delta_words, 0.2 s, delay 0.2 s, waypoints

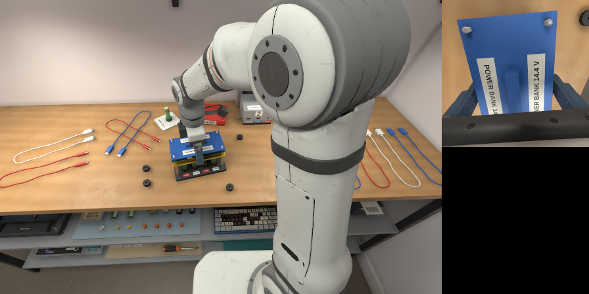R -79 500 443, 0 100 0, 26 0 -96, 97. Base. Camera 582, 0 74 67, 100 0 0

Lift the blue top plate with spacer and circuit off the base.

R up 18 away 1 cw 1 close 15
